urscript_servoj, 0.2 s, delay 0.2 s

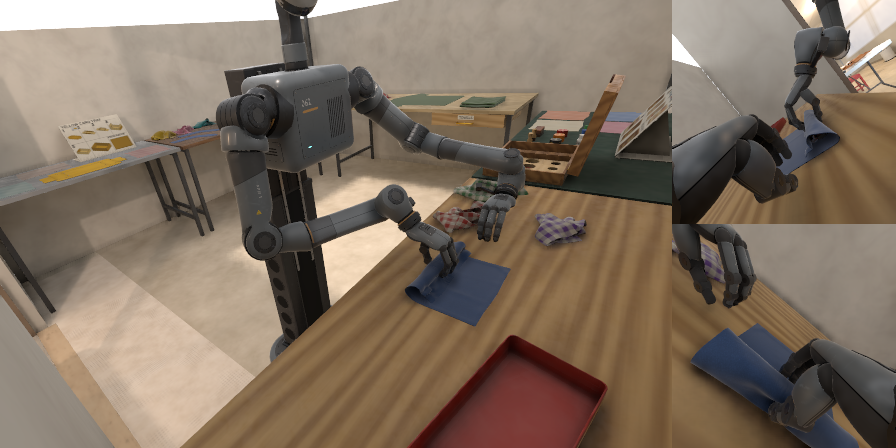R joints 9 20 -58 106 -24 -72 67, 471 0 828, 15 1 -99, 99 1 15, 27, tips 17 22 123, 25 66 125, 6 65 124, -14 63 122. L joints 21 39 -19 76 113 -76 -87, 533 173 848, 2 -53 -85, -4 85 -53, 22, tips 17 -28 124, 25 -66 124, 6 -66 125, -14 -67 121. Torso joints 706. Base. Camera 749 -716 1379, -58 66 -47, 78 61 -11
servoj([0.1506, 0.3441, -1.0169, 1.8450, -0.4130, -1.2539, 1.1760]) # right
rq_move(182) # right
set_thumb([0.017, 0.022, 0.123]) # right
set_index([0.025, 0.066, 0.125]) # right
set_middle([0.006, 0.065, 0.124]) # right
set_ring([-0.014, 0.063, 0.122]) # right
servoj([0.3752, 0.6859, -0.3309, 1.3276, 1.9686, -1.3315, -1.5174]) # left
rq_move(196) # left
set_thumb([0.017, -0.028, 0.124]) # left
set_index([0.025, -0.066, 0.124]) # left
set_middle([0.006, -0.066, 0.125]) # left
set_ring([-0.014, -0.067, 0.121]) # left
set_torso([0.706])
set_base([0.000, 0.000, 0.0000])

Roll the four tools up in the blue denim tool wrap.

servoj([0.1998, 0.2963, -0.9523, 1.8432, -0.2089, -1.3725, 1.0571]) # right
rq_move(221) # right
set_thumb([0.018, 0.042, 0.119]) # right
set_index([0.024, 0.053, 0.121]) # right
set_middle([0.006, 0.060, 0.123]) # right
set_ring([-0.014, 0.059, 0.121]) # right
servoj([0.3748, 0.6868, -0.3308, 1.3291, 1.9677, -1.3303, -1.5152]) # left
set_index([0.026, -0.067, 0.125]) # left
set_middle([0.006, -0.067, 0.125]) # left
set_ring([-0.015, -0.067, 0.121]) # left
set_base([0.000, 0.000, 0.0001])
